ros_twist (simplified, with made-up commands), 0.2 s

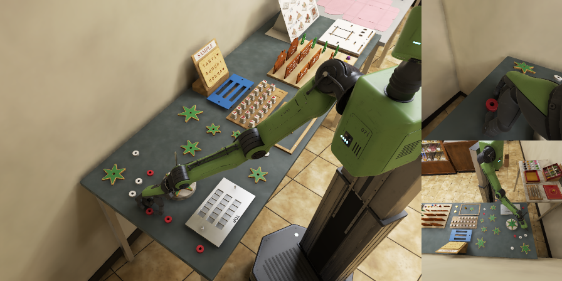R 666 -296 5, 31 30 -90, 69 -73 0, 26, tips 16 18 107, 16 75 108, 6 44 74, -10 41 66. Base. Camera 702 373 1159, -26 -60 -76, -92 39 1

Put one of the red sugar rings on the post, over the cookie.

twist: {linear: {x: 0.001, y: 0.000, z: -0.023}, angular: {x: 0.00, y: 0.00, z: 0.02}}
gripper: {position: 0.014}
thumb: {thumb_x: 0.003, thumb_y: 0.021, thumb_z: -0.004}
index: {index_x: 0.004, index_y: -0.019, index_z: -0.006}
middle: {middle_x: 0.001, middle_y: 0.000, middle_z: -0.011}
ring: {ring_x: 0.000, ring_y: 0.000, ring_z: -0.011}
cmd_vel: {linear: {x: 0.000, y: 0.000}, angular: {z: 0.00}}
